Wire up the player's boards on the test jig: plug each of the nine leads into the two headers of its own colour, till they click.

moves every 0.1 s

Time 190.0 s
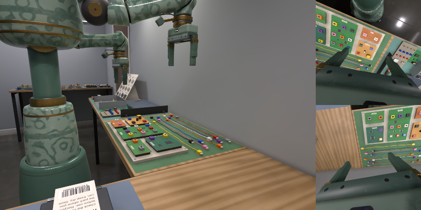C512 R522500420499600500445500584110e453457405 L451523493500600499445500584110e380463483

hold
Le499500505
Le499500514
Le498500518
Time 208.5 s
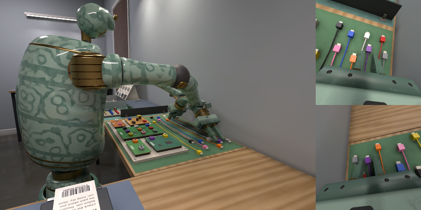C512 R570581440536561430411500454026e520510425 L522581534468573560588500547022e476510516

L497501504504500502500
L494500508508500504500
L493500510509500505500e500510494
L493501511509500505500
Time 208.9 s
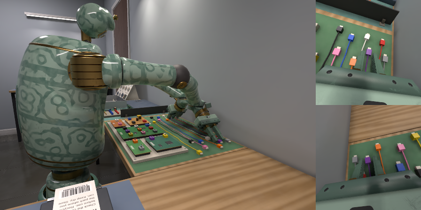C512 R570581440536561430411500454026e520510425 L520581536466568565588500547022e476512514

L496501508506500503500
R500503500501500500474 L499502504503500501478
R500502500 L500503502
R502501501
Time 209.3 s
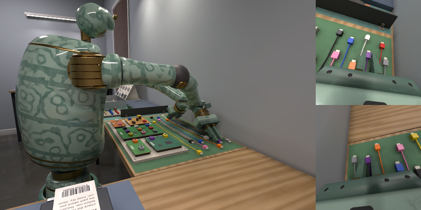C512 R569581440536561429411500455015e520510425 L519581538463562569588500547015e476514512

R502501501
hold
hold
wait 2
R500494501503497502500 L501495501497503499500
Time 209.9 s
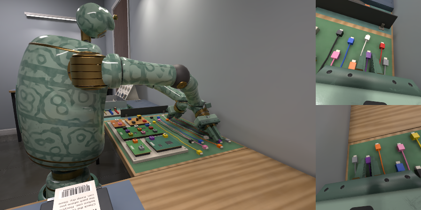C512 R570581440536561430411500454015e520509425 L519581538463561570588500547015e476514512

R500484503506493504500 L501485499494506498500
R497468504510489506500 L500469494490510496500
R492457505513484509500 L498457488486514495500
R487450506516481513500 L496450483483518495500
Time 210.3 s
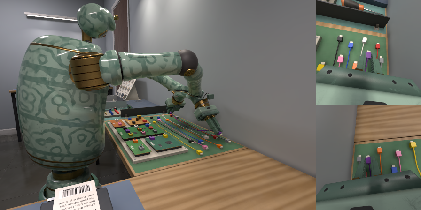C512 R569569442541573445420500440015e525494412 L519570536476572565594500534015e472498526

R483450507517479515500 L493449478481520496500
R477451506516478516500 L489450472480521497500
R472453504514478518500 L484453466479521499500
R466458502513479519500 L479458460478521501500
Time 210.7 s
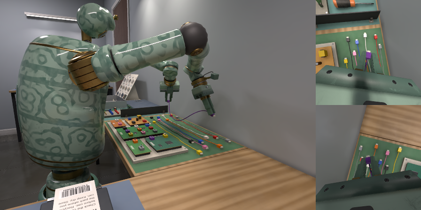C512 R561551444536589473440500420015e526479389 L516551526497587549600500508015e460481541

R461463500511479520500 L474463455478522503500
R456469498509479520500 L470470451478522505500
R452475497508480520500 L466476448478522506500
R450483496506481520500 L462484446478523508500
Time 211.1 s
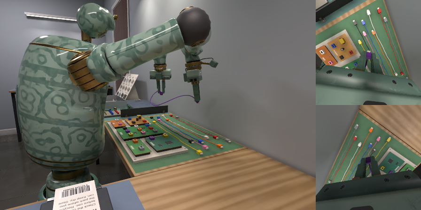C512 R542535444511599497470500405015e524476374 L504535504504599515596500472015e452477548

R449490494504481520500 L460491444479523510500
R449498493503481521500 L459498444480523512500
R449505492502481521500 L458505445481523513500
R449513490500481521500 L457513447482523515500
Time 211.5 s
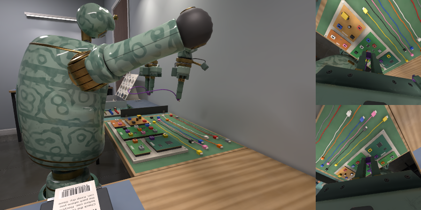C512 R520533441483599500498500400015e523479368 L487534481490599487581500441015e454484549

R451520490498480522500 L458520449483523517500
R456528490497479522500 L462528455484522518500
R462535491496480521500 L466536462486521517500
R471544492495482519500 L473544472489518516500
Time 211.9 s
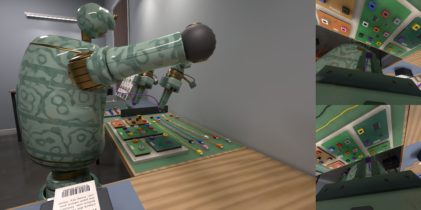C512 R502545436456589487528499404015e527488371 L472545461461588473557501418015e464500542

R480549494495485516500 L480549480492515513500
R488547496497490510500 L489547489495510508500
R494539498498495505500 L494540495497505504500
R497525499499498502500 L497526498499502502500
